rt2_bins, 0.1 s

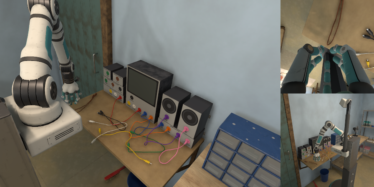R 350 359 104, 0 -1 -100, -39 -92 1, 35, tips 0 -26 147, 24 -8 146, 15 20 146, -15 20 146, -24 -8 146. Base. Camera -96 -623 853, 63 55 -55, 69 -72 7

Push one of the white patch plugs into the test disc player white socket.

0 131 127 129 130 128 128 203 128 130 128 126 128 128 126 126 128 130 126 128 130 129 128 128 128 128
